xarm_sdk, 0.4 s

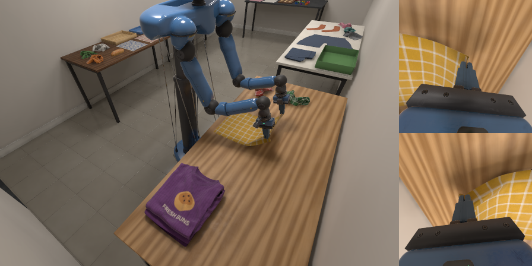R 595 -147 936, 27 0 -96, -96 1 -27, 2. L 599 135 936, 28 0 -96, 96 0 28, 3. Base. Camera 777 -1082 1798, -43 59 -68, 83 56 -4
right.set_servo_cartesian([595.2, -147.4, 936.1, -164.1, 0.1, -90.6])
right.set_gripper_position(16)
left.set_servo_cartesian([598.9, 134.7, 936.2, 163.7, 0.2, 89.8])
left.set_gripper_position(23)
base.move(0.0, 0.0, 0.0)

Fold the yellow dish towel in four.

right.set_servo_cartesian([594.6, -147.4, 936.8, -164.1, 0.1, -90.6])
right.set_gripper_position(0)
left.set_servo_cartesian([598.2, 134.7, 936.6, 163.7, 0.1, 89.8])
left.set_gripper_position(0)
base.move(20.4, -1.0, 0.0)
